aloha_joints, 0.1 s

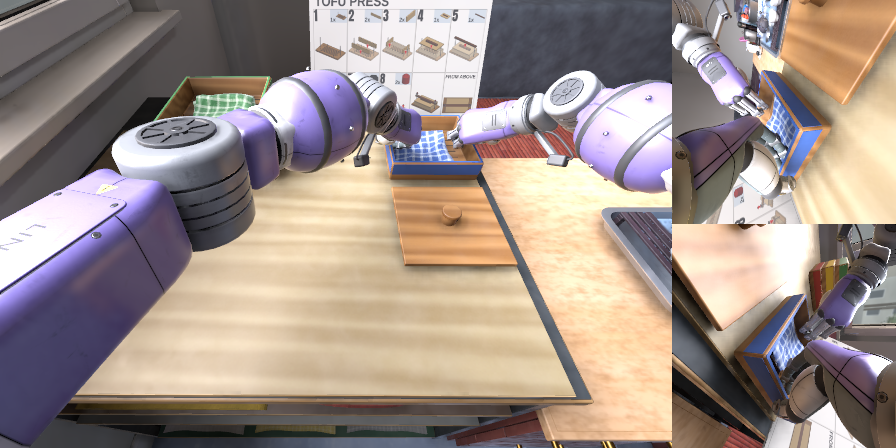R joints 107 41 -76 51 111 -41 -109, 755 -293 57, 69 -18 -70, 13 98 -12, 14, tips 15 32 124, 24 61 126, 7 62 125, -10 40 66. L joints 113 -7 -91 34 74 -30 -54, 755 -116 57, 70 16 -70, -11 99 12, 15, tips 15 -31 124, 24 -62 125, 6 -62 125, -10 -40 66. Torso joints 298. Base. Head 0 50. Camera 197 0 435, 64 0 -77, 0 -100 0
[1.977, -0.128, -1.587, 0.596, 1.299, -0.529, -0.945, 0.16, 0.015, -0.031, 0.124, 0.024, -0.062, 0.125, 0.006, -0.062, 0.125, -0.010, -0.040, 0.066, 1.868, 0.723, -1.327, 0.896, 1.933, -0.708, -1.897, 0.15, 0.015, 0.032, 0.124, 0.024, 0.061, 0.126, 0.007, 0.062, 0.125, -0.010, 0.040, 0.066, 0.298, 0.000, 0.000, 0.000, 0.002, 0.872]

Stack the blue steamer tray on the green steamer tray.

[1.978, -0.128, -1.587, 0.596, 1.299, -0.529, -0.945, 0.08, 0.015, -0.035, 0.124, 0.024, -0.057, 0.125, 0.006, -0.057, 0.125, -0.010, -0.040, 0.066, 1.868, 0.723, -1.327, 0.896, 1.933, -0.708, -1.897, 0.07, 0.015, 0.036, 0.124, 0.024, 0.054, 0.125, 0.007, 0.057, 0.125, -0.010, 0.040, 0.066, 0.298, 0.000, 0.000, 0.000, 0.001, 0.872]
